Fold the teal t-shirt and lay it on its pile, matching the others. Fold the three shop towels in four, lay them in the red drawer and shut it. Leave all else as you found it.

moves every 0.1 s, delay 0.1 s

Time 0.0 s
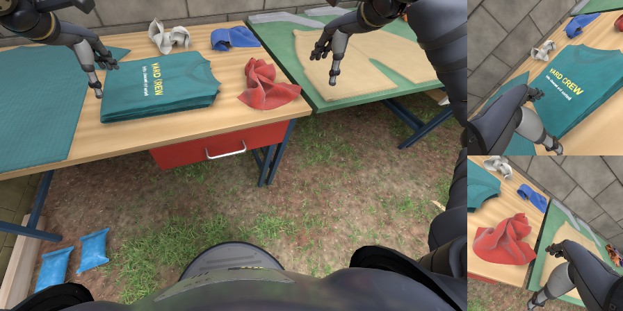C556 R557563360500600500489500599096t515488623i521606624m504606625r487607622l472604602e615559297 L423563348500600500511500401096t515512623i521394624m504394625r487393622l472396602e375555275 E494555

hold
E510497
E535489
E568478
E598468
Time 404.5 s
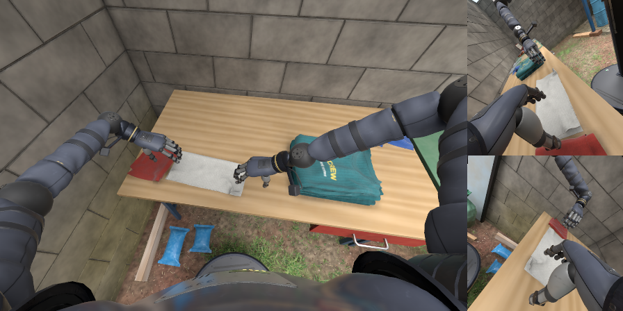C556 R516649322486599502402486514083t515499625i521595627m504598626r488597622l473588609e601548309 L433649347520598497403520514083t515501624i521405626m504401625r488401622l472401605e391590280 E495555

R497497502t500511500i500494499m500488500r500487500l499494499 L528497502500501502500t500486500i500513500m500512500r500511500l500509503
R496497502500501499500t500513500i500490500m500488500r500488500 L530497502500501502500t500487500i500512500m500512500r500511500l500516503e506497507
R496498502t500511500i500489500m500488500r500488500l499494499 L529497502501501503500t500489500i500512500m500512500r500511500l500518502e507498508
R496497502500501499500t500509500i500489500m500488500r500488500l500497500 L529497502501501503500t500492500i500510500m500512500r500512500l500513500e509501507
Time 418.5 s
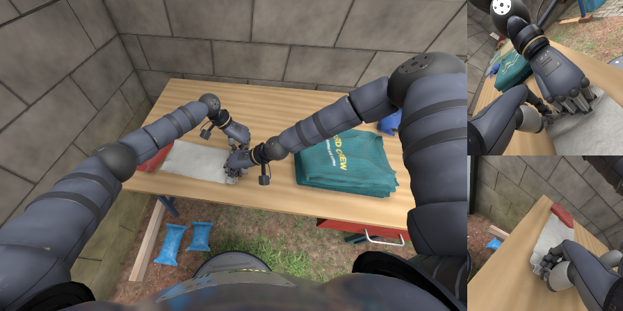C556 R501651331492600501403492523000t516544620i521559624m504560624r487558622l472560609e581546318 L504643353500600500403500525000t516463625i520449626m508450627r488453622l473451609e431587303 E495555

Rt501502500i500494499m500498500r500498500l500498500
Rm500497499r500497500l500498500
R499502499500500501500t502513495i499488496m500495498
R498502500501500502500t503520490i499484494m500492497l500499500
R498502500501500503500t503521490l500499500
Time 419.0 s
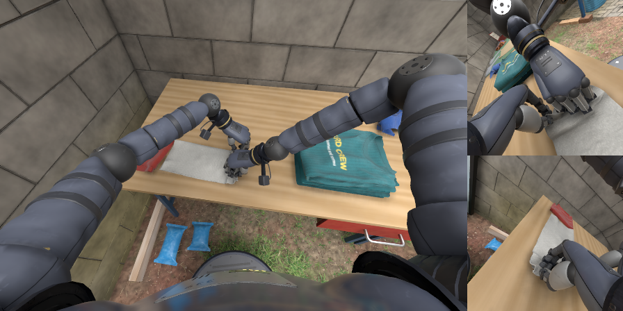C556 R501651331491600502403491523000t516543621i521559625m504559624r487555622l472557609e582547318 L504643353500600500403500525000t516463625i520449626m508450627r488453622l473451609e431587303 E495555

R498502500r500499500
R498501500500499502500t503522489i499483493m501492497l500498500
Ri499482493r500499500
R500502500500500500500r500499500
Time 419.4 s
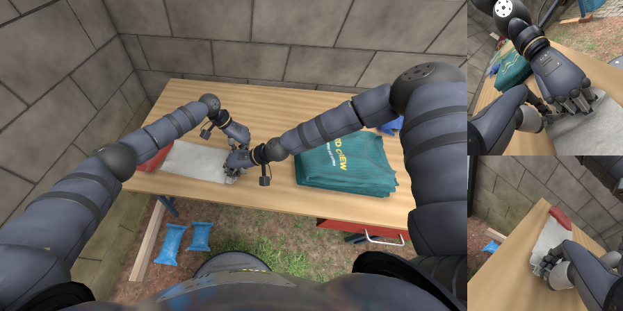C556 R500651331488599502403487522000t516544621i520559625m504558625r487554622l472556609e584550318 L504643353500600500403500525000t516463625i520449626m508450627r488453622l473451609e431587303 E495555

Rt503522489r500499500
Rr500499500l501499500
Ri500481492m500492496
R500501500r500499500
R498499500 L499499501500500499500
R497496499500500499500 L498497501
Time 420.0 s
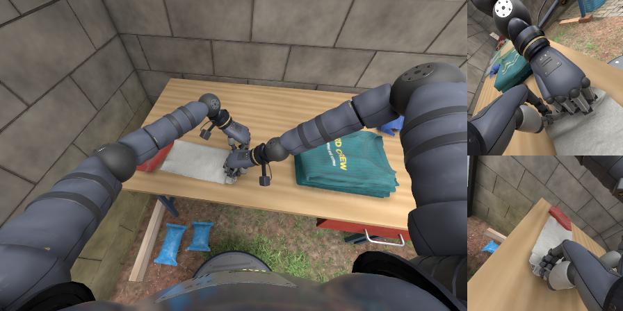C556 R500651331488599503403488522000t516544621i521559626m504557625r487552622l473554609e585550317 L504643353500600500403500525000t516463625i520449626m508450627r488453622l473451609e431587303 E495555

R495492499 L496495501
R493489500500501499500 L494493501
R492487501499501498500 L494493501500500499500
R492486501t503523489 L495493501
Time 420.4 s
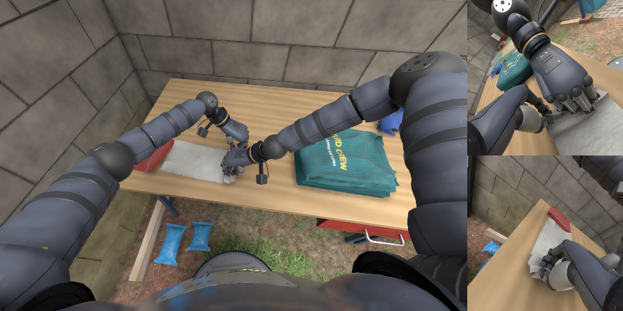C556 R498647331489599502403489523000t516544621i521559626m504557624r487552622l473554609e582546318 L503641353501600500403501525000t516463625i520449626m508450627r488453622l473451609e429587303 E495555

R492487500500500499500 L495493501
R493488500500500498500m500492497 L495493501
R493487500i499480492 L495493501500500499500
R492487501500500499500l500499500 L495493501
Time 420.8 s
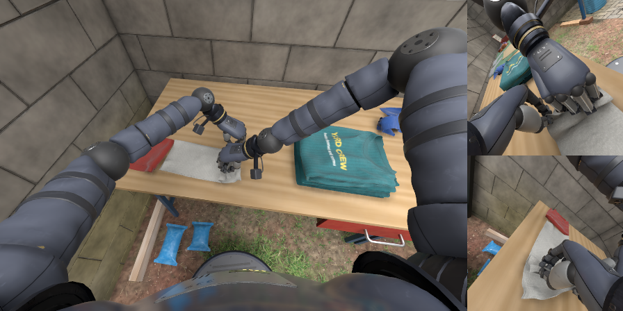C556 R494641331492600502403492523000t516544622i521560626m504557625r487552622l473554609e576538319 L500638353502600500403502525000t516463625i520449626m508450627r488453622l473451609e427586303 E495555

R493488501499501499500m501491496r500499500 L495493501
R493488500499501498500t502524488 L495493501499500499500
R494488500i496480492 L496494501
R494490500500500499500r500499500l500499500 L496495501
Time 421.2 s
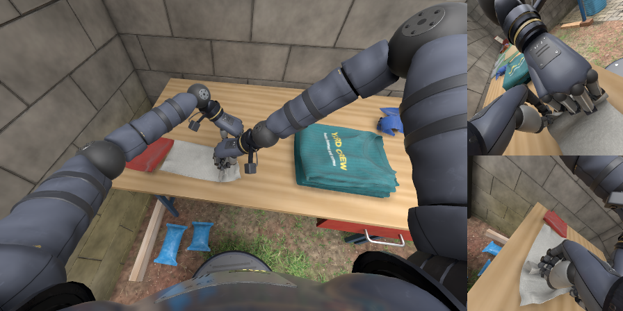C556 R491636331494600501403494524000t515546621i524556625m504556625r487551622l473553609e571531319 L498635354503600499403503525000t516463625i520449626m508450627r488453622l473451609e425585303 E495555

R495493500 L497496501
R497495500 L498497501
R499497500
hold
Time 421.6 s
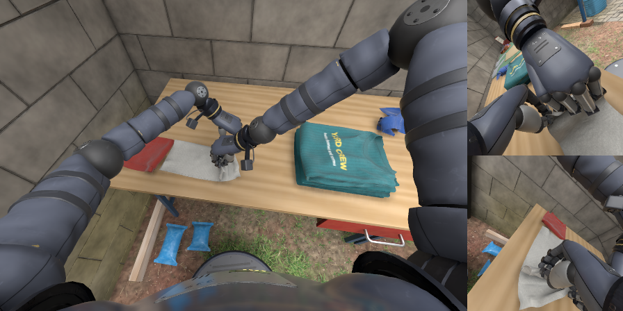C556 R490633332495600501403494524000t515546621i522556625m504555624r487551622l473552609e568527318 L497633354503600499403503525000t516463625i520449626m508450627r488453622l473451609e424584303 E495555

hold
R502503498
R504506498500500501500
R508510498501500502500
R510513498501500503500
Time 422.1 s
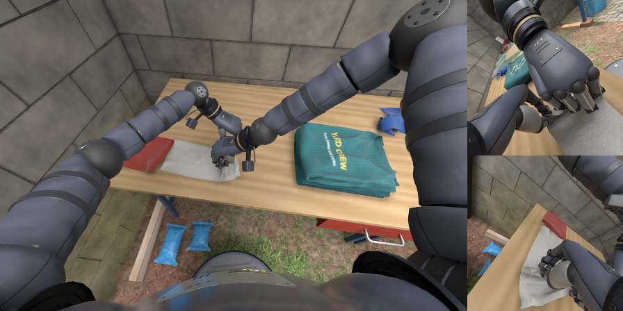C556 R491634331494600501403494524000t515546621i522556625m504555624r487551622l473552609e569528318 L497633354503600499403503525000t516463625i520449626m508450627r488453622l473451609e424584303 E495555

R511514497501500504500m501492496
R511514497501500504500
R511514497501500503500e518521498
R511514497501500503500r500498499
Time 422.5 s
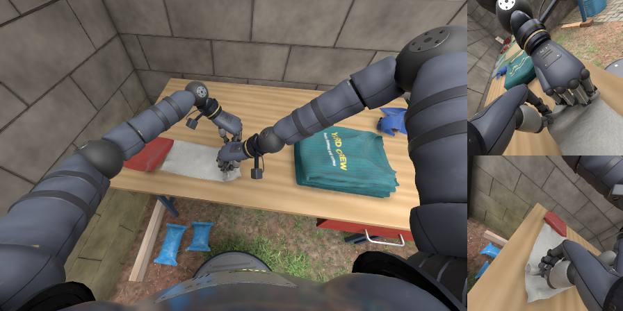C556 R495640330489599503404488524000t515546621i522556625m504555624r487552622l472553609e579538318 L497633354503600499403503525000t516463625i520449626m508450627r488453622l473451609e424584303 E495555

R509514495500500503500
R508513495499500503500l501497499
R508511495499500502500
R506510494
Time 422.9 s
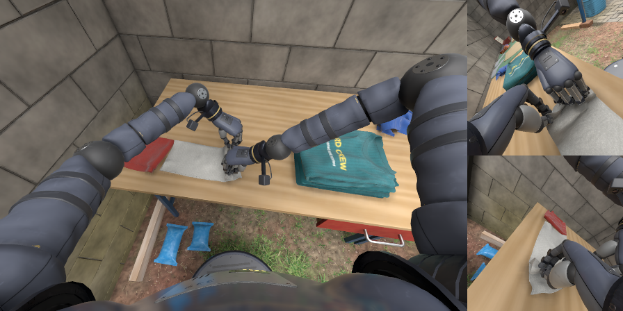C556 R499645330484599505404483524000t515546621i522556625m504556625r486553623l471555610e587547316 L498634353503600499403503525000t516462625i520447626m509450627r488453622l473451609e424585303 E495555

hold
hold
hold
R502505494 L498495504
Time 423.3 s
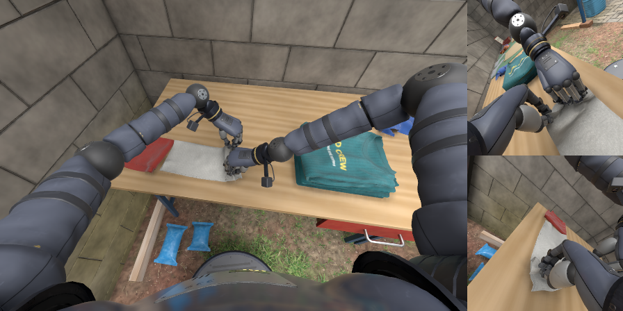C556 R500646330483598506404482523000t514546621i522556625m504556625r486553623l470555610e589549316 L498635353503600498403504525000t517462625i520447626m509449627r488453622l473451609e425585303 E495555

Rm500492497r501497499
Rt503511494i498491496m500498498r501503499l502502500
Rt501490501i499506499m500510500r500514500l501511500
Rt501475503i499515500m501512500r501518500l503519499
Rt502472503i499518500m500516500r501512498l504515498
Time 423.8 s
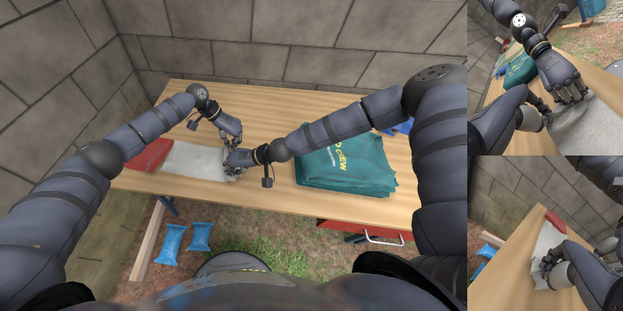C556 R500647329484599505404483523003t514542621i521558624m504561625r487563623l470563610e589549316 L497634354503600499403504525000t517462625i520447626m509450627r488453622l473451609e424585303 E495555

Rt500481502r501508498l502510499
Rt500493500i500506500m500506500r500504499l501504500
Rt500499500
hold
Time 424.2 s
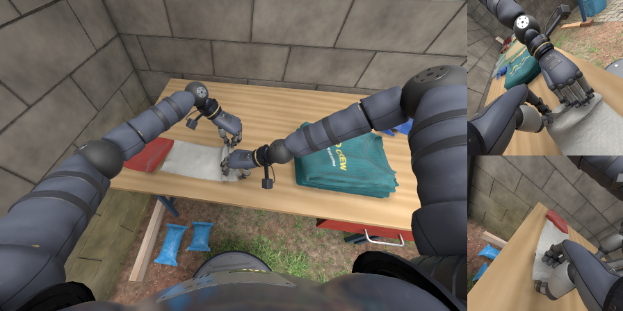C556 R500648329483599504404483524041t515519624i521575625m504574625r487574622l472577609e589550316 L497633354503600499403503525000t517462625i520447626m509450627r488453622l473451609e424585303 E495555

hold
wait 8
R501496499501501502500 L499500500500500499500
R501492499501502504500 L499499501
R503488498501502506500 L498498501500500498500
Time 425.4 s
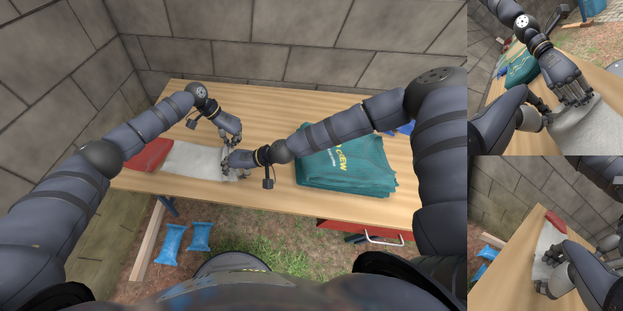C556 R500647329482598505405481525041t515519624i521575625m504574625r487574622l472577610e590550315 L497634354504600499403504525000t517462625i520447626m509450627r488453622l473451609e424585303 E495555

R504485498502503508500 L498498501499500497500
R505487498503504509500 L498499501
R506491498503503508500 L498498501499500498500
R507496498502503508500 L498498501500500498500
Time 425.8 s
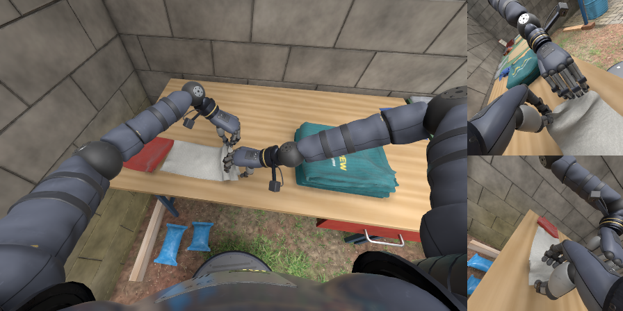C556 R502641328471595509409469528041t515519624i521575625m504574625r487574622l473577610e601555309 L496633355507600498403507525000t517462625i520447626m509450627r488453622l473451609e424585302 E495555

R508499498503503509500 L498499501500500498500
R510501498503503509500 L499499500500500498500
R513502499503503508500 L499498500499500498500
R515502500503503508500 L498498500499500498500
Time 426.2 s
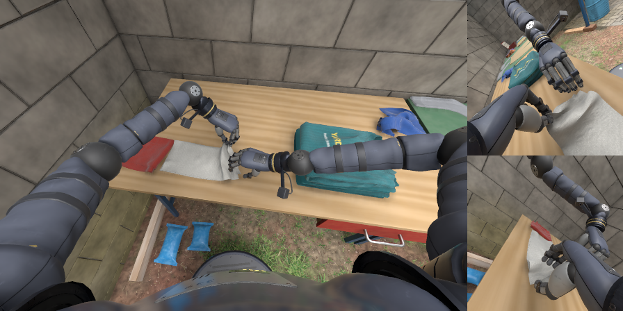C556 R505640328459590514415457531041t515519624i521575625m504574625r487574622l473577610e612568298 L496632355510599498404511525000t517462625i520447626m509450627r488453622l473451609e423586302 E495555

R515503500503503508500 L498499501
R514504500503502508500 L498499501500500499500
R514504500502502507500 L499499501500500498500
R512504500502502504500
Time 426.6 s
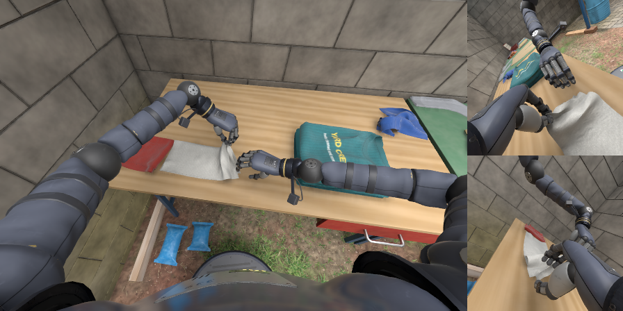C556 R511641328450584520422446531041t515519624i521575625m504574625r487574622l473577610e620583281 L495632356513599497404513524000t517462625i520447626m509450627r488453622l473451609e423586302 E495555

R508503500502502503500 L499500500
hold
R500500500
hold
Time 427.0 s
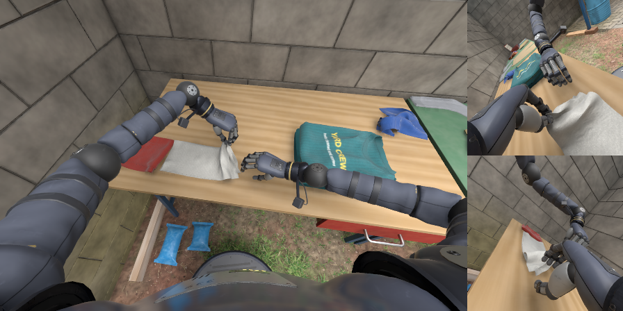C556 R514642328447582523424443532041t515519624i521575625m504574625r487574622l473577610e621590272 L495632356513599497404514524000t517462625i520447626m509450627r488453622l473451609e422586302 E495555

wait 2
Rt500497501i500504501m500496498r500499500
Rt500487502i498514502m500481487r501487494l501494499
Rt500478501i496523501m501473471r502470476l504477490
Rt501476499i495522498m502476457r502468457l507463470
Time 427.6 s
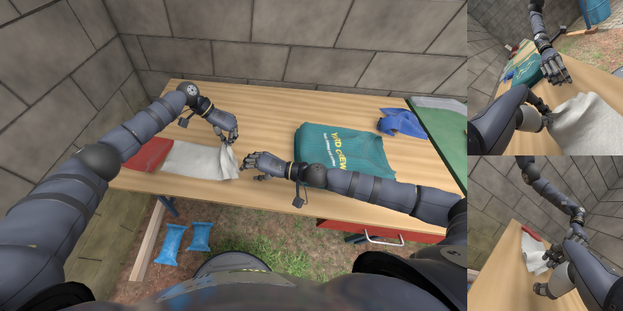C556 R514642328447582523425443532047t515511626i520585627m504561616r488565618l473572609e621589272 L495632356513599497404514524000t517462625i520447626m509450627r488453622l473451609e422586302 E495555

Rt500481497i496516496m502488469r504482455l505471457
Rm501499483r501495474l504488466
Rm500500492r500500488l500500481
Rr500501496l500501493
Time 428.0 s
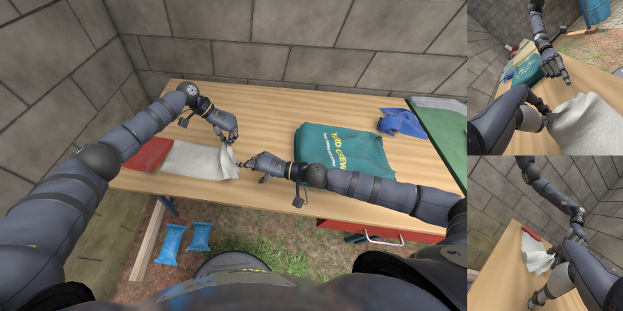C556 R514642328447582523425443532070t515488623i515602625m506544578r490539570l479538565e621590272 L495632356513599497404514524000t517462625i520447626m509450627r488453622l473451609e422586302 E495555

R500500500499500500500t500504501i500495501r500501497l500501496
R500498501497502499500t500512502i500488501
R500496502495505498500t500514501
R499494503493507497500t500512500i500494499
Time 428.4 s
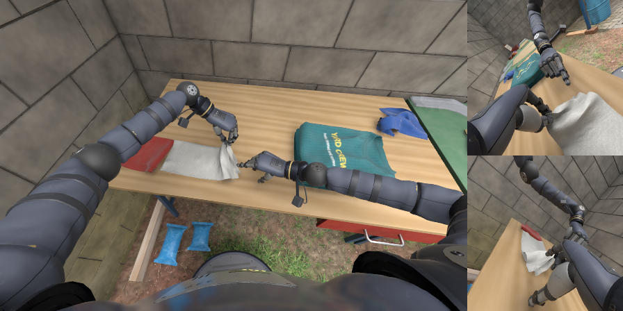C556 R514642328449583521425445535058t515496625i515593627m506544574r490540567l479539560e621588273 L495632356513599497404514524000t517462625i520447626m509450627r488453622l473451609e422586302 E495555

R499493504491508496500t500510500i500493499
R500492505489509496500t500512500i500490500
R501494506488510495500t500512500i500489500
R501495505489510495500t500510500i500489500
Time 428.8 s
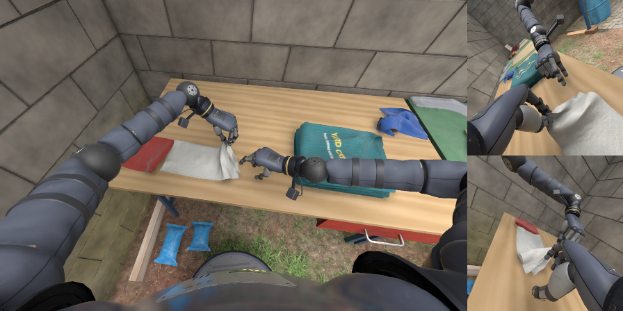C556 R514639330456588515428455552038t515511625i515583626m506544574r490540567l479539559e621575284 L495632356513599497404514524000t517462625i520447626m509450627r488453622l473451609e422586302 E495555

R500496505489510495500t500500499i500498500
R500497505489510495500t501510498i501488498m500500498r500500498l500500499
R499497505489510495500t500502500i500497500m500500501r500500499l501500500
R499498505488510495500t500503501m500500501
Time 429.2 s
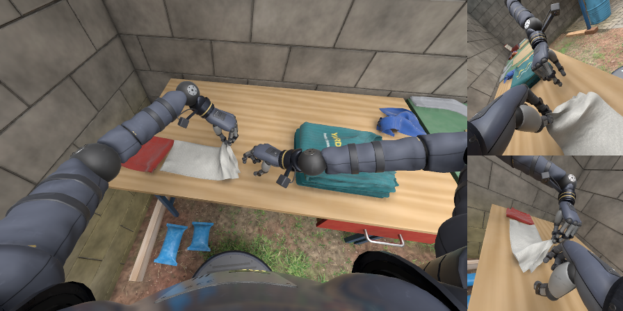C556 R515638332464593506435470570023t515520624i516572625m506544573r490540566l479539559e617563294 L495632356513599497404514524000t517462625i520447626m509450627r488453622l473451609e422586302 E495555

R500499505489510496500t500507500i500493499m501500500l500500499e486475518
R500500505490511499500t500501500i500501500m500500501l500500501e490487511
R500500505491512502500l500500501 L500499500
R500502505491512503500m500500501l500500501
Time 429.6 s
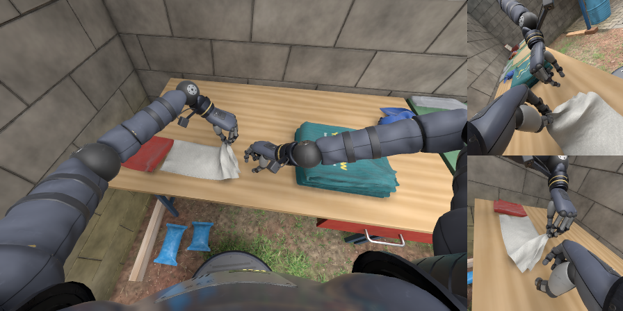C556 R515637334467594496447485583019t515523624i516570625m506543574r490540566l479539559e612554301 L495631356513599497404514524000t517462625i520447626m509450627r488453622l473451609e422586302 E495555

R500503505491512504500
R499504506492512504500
R498505506492512503500
R498506505492513503500
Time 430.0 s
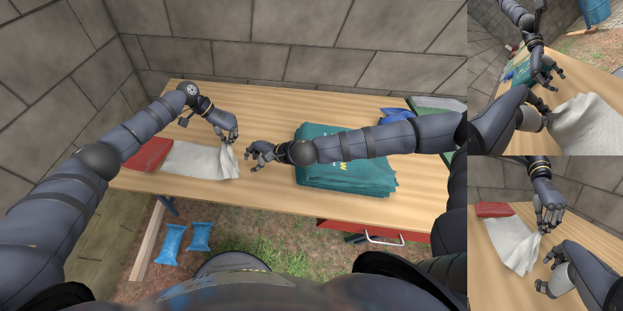C556 R514639336460591490464494593023t515521624i516573625m507543575r490540566l479539560e611556301 L495631356513599497404514524000t517462625i520447626m509450627r488453622l473451609e422586302 E495555

R498507505492513504500
R498507505492512504500
R498507505491512504500e494506504
R497508504491513504500e495505504
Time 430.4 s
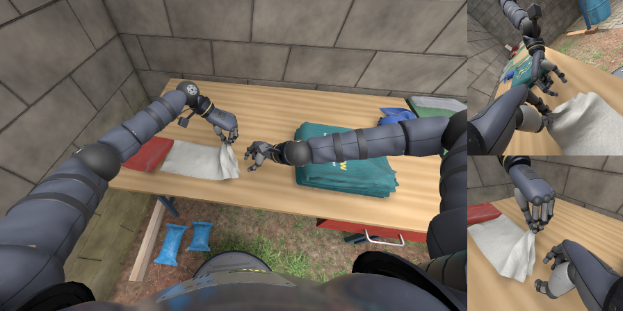C556 R513642338453587487482505598023t515521624i516573625m507543575r490540566l479539560e609560302 L495631356513599497404514524000t517462625i520447626m509450627r488453622l473451609e422586302 E495555

R496509503492512503500
R496509502493510503500
R496510501493508502500
R496510501494506501500
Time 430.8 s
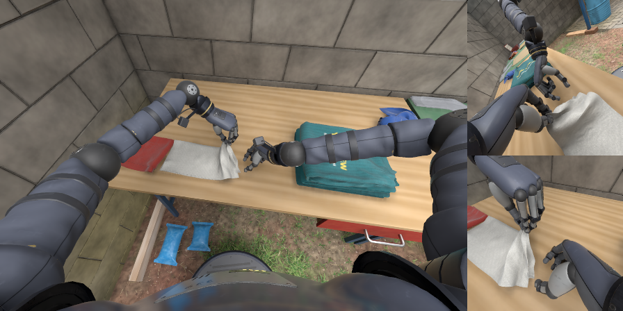C556 R511645339446583485499517598023t515521624i516573625m507543575r490540566l479539560e607563304 L495631356513599497404514524000t517462625i520447626m509450627r488453622l473451609e422586302 E495555

R496511501495503500500
R496510500497501500500
R497507500498501500500
hold
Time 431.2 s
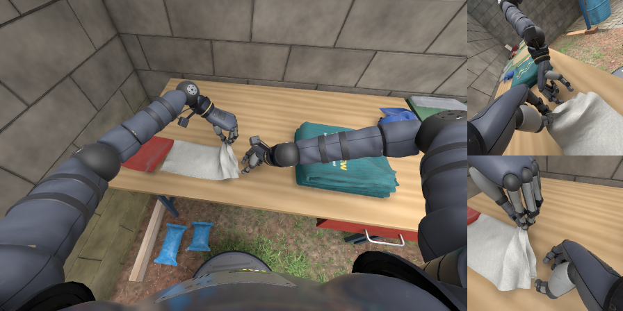C556 R510650340445581482503524597023t515521624i516573625m507543575r490540566l479539560e604566306 L495631356513599497404514524000t517462625i520447626m509450627r488453622l473451609e422586302 E495555

Ri499501500
hold
hold
R497502500
R493502501i499502500
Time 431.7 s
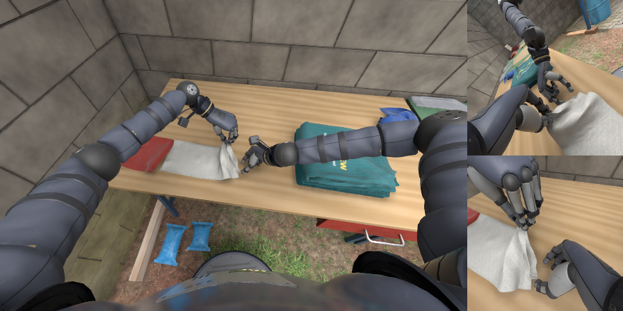C556 R509650340445581482504524597022t515521624i515572625m507543575r490540566l479539560e603566306 L495631356513599497404514524000t517462625i520447626m509450627r488453622l473451609e422586302 E495555

R490502502
R488502503i499503501
R487502503i499504501e488500508
R488502502
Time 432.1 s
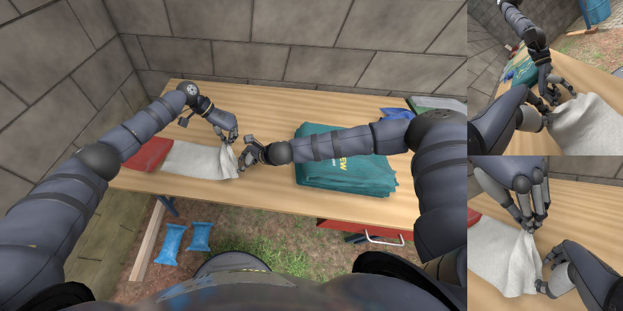C555 R505650341445581482503524597022t515521624i515571625m507543575r490540566l479539560e600567308 L495631356513599497404514524000t517462625i520447626m509450627r488453622l473451609e422586302 E495555

R490502502i500505501
R492502502i500506501
R493502501
R494502501i499506501
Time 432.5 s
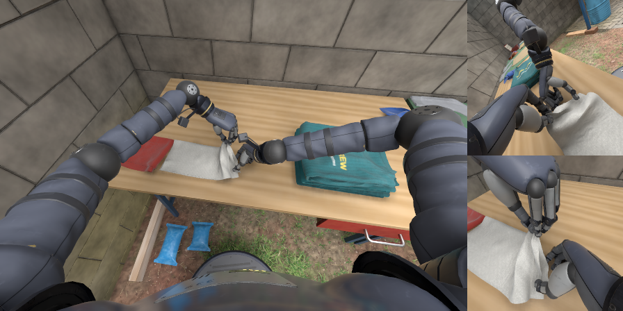C555 R501650342445581482504524597022t515521624i515571625m507543575r490540566l479539560e596567310 L495631356513599497404514524000t517462625i520447626m509450627r488453622l473451609e422586302 E495555

R496502501502500500500i499506501
R497503500504500500500i499506501
R499504499505500499500
R499504499506500499500i499506500
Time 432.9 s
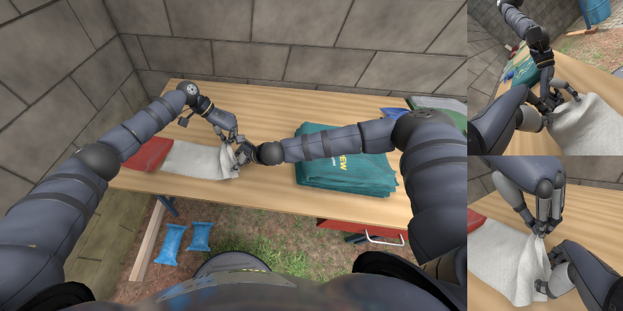C555 R500650343445582485504520598023t515521624i515572626m507543575r490540566l479539560e595569311 L495631356513599497404514524000t517462625i520447626m509450627r488453622l473451609e422586302 E495555

R499504499506500500500
R500504500504500500500
hold
Ri499506501
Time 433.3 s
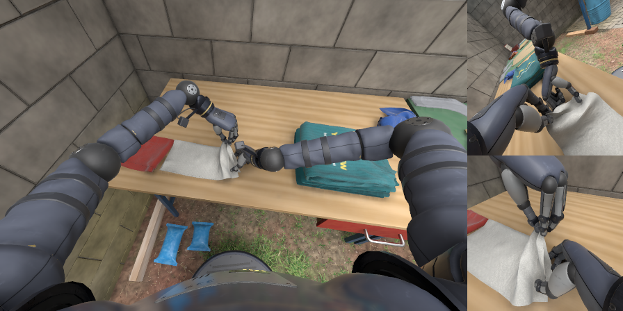C555 R499650343445583492504512599023t515521624i515573625m507543575r490540566l479539560e596573309 L495631356513599497404514524000t517462625i520447626m509450627r488453622l473451609e422586302 E495555

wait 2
R500503500t500505500i500497500
R500503499i500495500
R500503497i500495500
R500503495t500504500i500495500
R500502495t500504500i500495500
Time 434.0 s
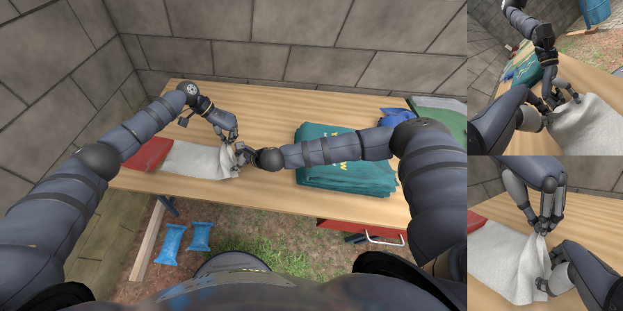C556 R499650342445583492504512599017t515525624i515570626m507543575r490540566l479539560e596573308 L495631356513599497404514524000t517462625i520447626m509450627r488453622l473451609e422586302 E495555

R500502495i500494500
R500502495t500504500i500494500
R500501495t500504500i500494500
R500501496i500494500
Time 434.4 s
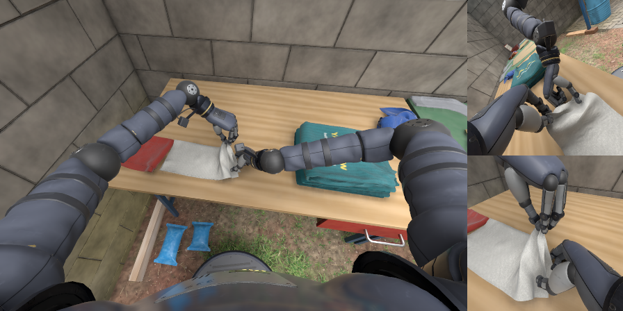C556 R499650341445583492504512599009t515529624i516564626m507543575r490540566l479539560e597574308 L495631356513599497404514524000t517462625i520447626m509450627r488453622l473451609e422586302 E495555

R500501496t499504500i500494500
R500500496t500504500i501494500e499498501
R500500496t500504500i501494500
R499499497t500504500i501494499
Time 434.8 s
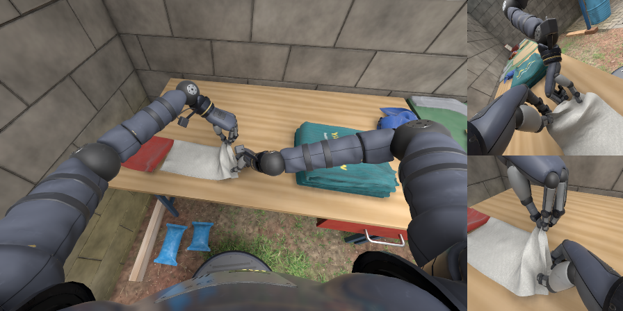C556 R499651339445583492504513599001t515534624i516556626m507543575r490540566l479539560e597574308 L495631356513599497404514524000t517462625i520447626m509450627r488453622l473451609e422586302 E495555

R500499497t500504500i501493498
R500500498t500505500i501493498
Rt500506500i501495499
Ri500499500
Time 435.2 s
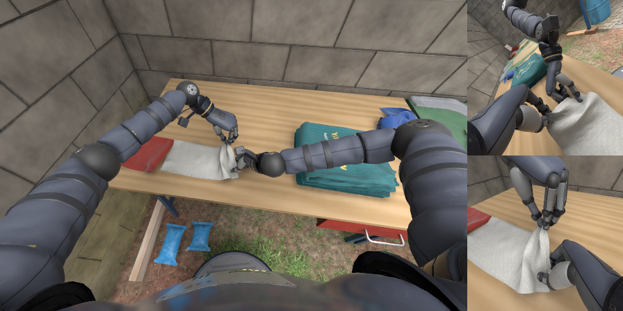C556 R499650338445583492504513599000t515537625i517553626m507543575r490540566l479539560e597574308 L495631356513599497404514524000t517462625i520447626m509450627r488453622l473451609e422586302 E495555

Rt501514495i502485495m500500498r500500499l500500499
Rt502526489i504473488m500500497r500500497l500500497
Rt504535482i507464480m500500497l501500497
R500500499m500500497r500500497
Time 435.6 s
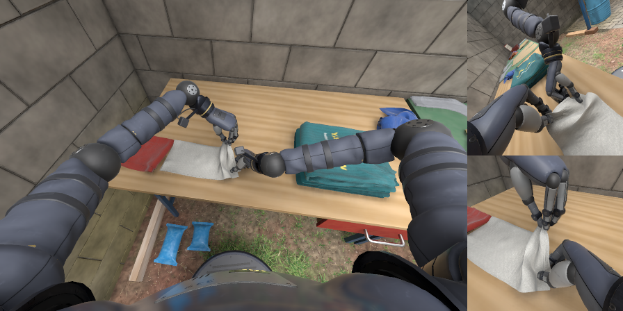C556 R499650338445583492504513599000t515538625i517552626m507543573r490540564l479539559e597574308 L495631356513599497404514524000t517462625i520447626m509450627r488453622l473451609e422586302 E495555

Rm500500497r500500497l501501498
Rm500500497l500500498
R499498499501498500500m500500497r499500497l500500498
R497495498501497499500m500500497l500500498
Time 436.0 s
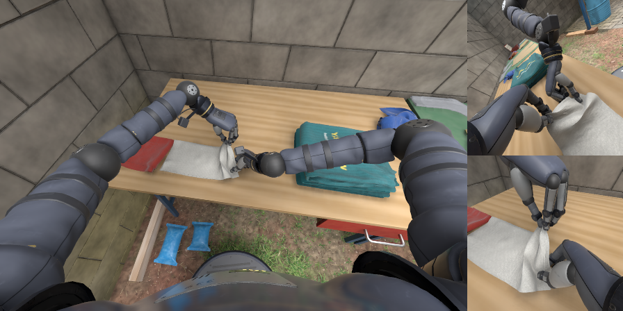C556 R499650338445583492504513599000t516538625i517552626m507543569r491540561l479540555e597573308 L495631356513599497404514524000t517462625i520447626m509450627r488453622l473451609e422586302 E495555

R495491496501495499500m500500497r500501497l500501498 L500499501500500499500
R493488495501494499500m500500497l500501498
R492487496502493498500m500500497r500501498l500501498 L499499500
R492487496502493498500m500501498r499501499
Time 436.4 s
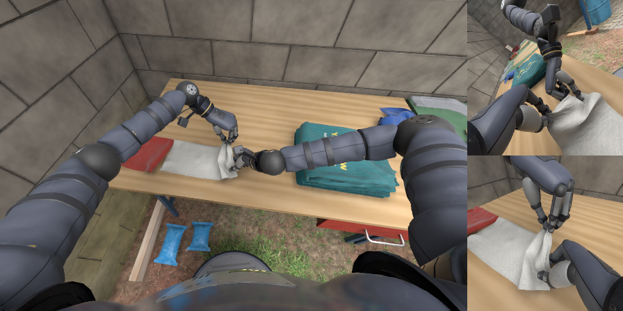C556 R497647337447584489497511599000t516538625i517552626m507543565r490541558l479540553e597571309 L495631356514599497404515524000t517462625i520447626m509450627r488453622l473451609e422586302 E495555

R493487496502493499500l500501499e496485506 L499499500500500499500
R493487495501493499500m500501499r500501499l500501499e496484506 L500500501
R492487495501493498500r500502499 L500500501499500499500
R492487495502493498500
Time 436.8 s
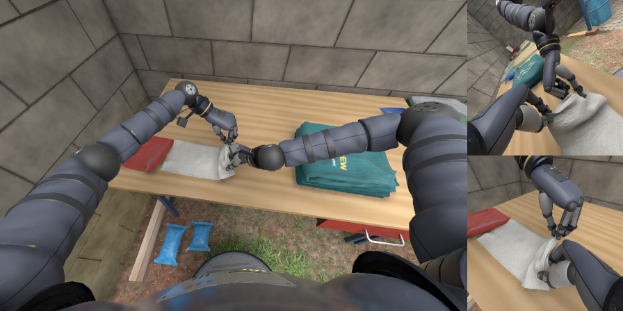C556 R494641335450586486487509599000t516538625i517552626m507544563r490542556l478542551e595565311 L495631356515599497404516524000t517462625i520448626m509449627r488453622l473451609e422586302 E495555

R492487495502493499500t504534483 L499499501
R492487494502493499500 L499499502501500499500
R492488493501493499500
R493490494501494499500
